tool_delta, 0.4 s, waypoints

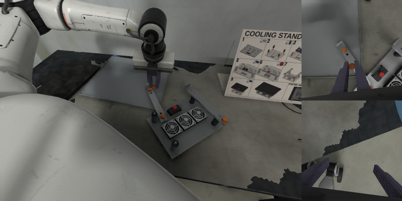R 432 305 -11, 0 100 0, 78 0 -62, 128. L 14 362 406, 3 96 28, 99 1 -14, 16. Base. Head 39 49. Camera 473, 0 75 66, 100 0 0

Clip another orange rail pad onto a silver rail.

R501499500 L512439524499500500484 B500500500 E500500
